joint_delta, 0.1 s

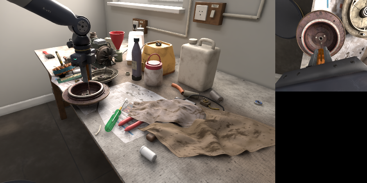R joints -1 50 74 0 57 57, 583 11 125, 0 0 -100, 82 57 0, 19. Torso joints 505. Base. Camera 357 -702 461, 50 71 -49, 82 -57 0

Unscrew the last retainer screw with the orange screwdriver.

R501503499500498195481 B500500500
